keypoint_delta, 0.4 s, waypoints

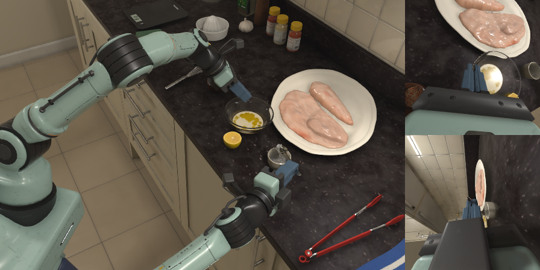R 206 724 620, 63 7 77, 7 99 -15, 1. L 123 751 922, 67 75 -5, 11 -16 -98, 5. Camera 1722, 0 70 71, 100 0 0

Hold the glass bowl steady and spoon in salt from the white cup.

R487461528503535495503525490 L501500501498501503499500494
